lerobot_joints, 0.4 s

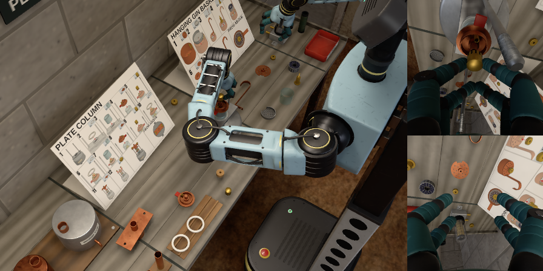R joints 48 78 -54 119 64 -79 21, 469 -351 244, 32 -9 -94, 90 34 27, 58, tips 19 -37 131, 19 37 131, -19 37 131, -19 -37 131. L joints 79 25 -89 95 81 -70 -95, 475 -12 223, 8 -28 -96, 97 26 0, 15, tips 18 15 131, 19 -16 131, -19 -5 128, -19 7 128. Torso joints 774. Base. Camera -19 843 1358, 32 -48 -82, -83 -56 0
{"right_j1.pos": 47.9, "right_j2.pos": 77.6, "right_j3.pos": -53.7, "right_j4.pos": 119.2, "right_j5.pos": 64.1, "right_j6.pos": -78.7, "right_j7.pos": 21.3, "right_grip.pos": 52, "right_thumb_x.pos": 18.6, "right_thumb_y.pos": -37.2, "right_thumb_z.pos": 130.8, "right_index_x.pos": 18.6, "right_index_y.pos": 36.6, "right_index_z.pos": 130.9, "right_middle_x.pos": -18.6, "right_middle_y.pos": 36.8, "right_middle_z.pos": 130.8, "right_ring_x.pos": -18.6, "right_ring_y.pos": -36.6, "right_ring_z.pos": 130.9, "left_j1.pos": 79.2, "left_j2.pos": 25.2, "left_j3.pos": -88.9, "left_j4.pos": 95.1, "left_j5.pos": 81.1, "left_j6.pos": -70.4, "left_j7.pos": -95.1, "left_grip.pos": 13, "left_thumb_x.pos": 18.3, "left_thumb_y.pos": 15.0, "left_thumb_z.pos": 130.8, "left_index_x.pos": 18.6, "left_index_y.pos": -16.2, "left_index_z.pos": 131.0, "left_middle_x.pos": -18.6, "left_middle_y.pos": -5.4, "left_middle_z.pos": 127.8, "left_ring_x.pos": -18.6, "left_ring_y.pos": 6.6, "left_ring_z.pos": 128.1, "t1.pos": 773.7, "forward.pos": 0.0, "left.pos": 0.0, "turn_left.pos": 0.0}

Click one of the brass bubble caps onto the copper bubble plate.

{"right_j1.pos": 47.9, "right_j2.pos": 77.6, "right_j3.pos": -53.7, "right_j4.pos": 119.2, "right_j5.pos": 64.1, "right_j6.pos": -78.7, "right_j7.pos": 21.3, "right_grip.pos": 52, "right_thumb_x.pos": 18.6, "right_thumb_y.pos": -37.4, "right_thumb_z.pos": 130.8, "right_index_x.pos": 18.6, "right_index_y.pos": 37.2, "right_index_z.pos": 130.9, "right_middle_x.pos": -18.6, "right_middle_y.pos": 37.1, "right_middle_z.pos": 130.8, "right_ring_x.pos": -18.6, "right_ring_y.pos": -37.2, "right_ring_z.pos": 130.9, "left_j1.pos": 79.1, "left_j2.pos": 25.7, "left_j3.pos": -89.0, "left_j4.pos": 95.9, "left_j5.pos": 81.0, "left_j6.pos": -70.4, "left_j7.pos": -94.8, "left_grip.pos": 0, "left_thumb_x.pos": 18.0, "left_thumb_y.pos": 5.0, "left_thumb_z.pos": 126.9, "left_index_x.pos": 19.6, "left_index_y.pos": 0.8, "left_index_z.pos": 124.0, "left_middle_x.pos": -18.6, "left_middle_y.pos": 1.4, "left_middle_z.pos": 124.2, "left_ring_x.pos": -18.6, "left_ring_y.pos": -0.7, "left_ring_z.pos": 125.1, "t1.pos": 773.7, "forward.pos": 0.1, "left.pos": 0.0, "turn_left.pos": 0.0}
